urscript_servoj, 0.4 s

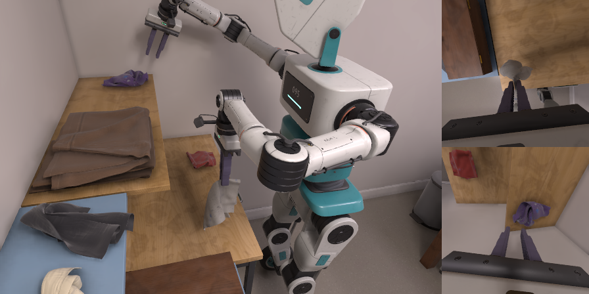R joints 119 51 -89 73 -106 104 -73, 576 -456 1248, 37 -33 -87, 93 5 37, 30. L joints 95 26 -90 113 -89 97 90, 385 89 996, 5 12 -99, 5 -99 -12, 9. Torso joints 402. Base. Camera 546 756 1575, -18 -81 -55, -98 20 3
servoj([2.0749, 0.8823, -1.5476, 1.2785, -1.8545, 1.8132, -1.2781]) # right
rq_move(195) # right
servoj([1.6569, 0.4469, -1.5770, 1.9711, -1.5450, 1.6863, 1.5660]) # left
rq_move(238) # left
set_torso([0.402])
set_base([0.000, 0.000, 0.0000])

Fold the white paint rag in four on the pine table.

servoj([1.6835, 0.3751, -1.5086, 1.9136, -1.5159, 1.6616, 1.5900]) # left
rq_move(247) # left
set_base([0.000, 0.000, -0.0001])
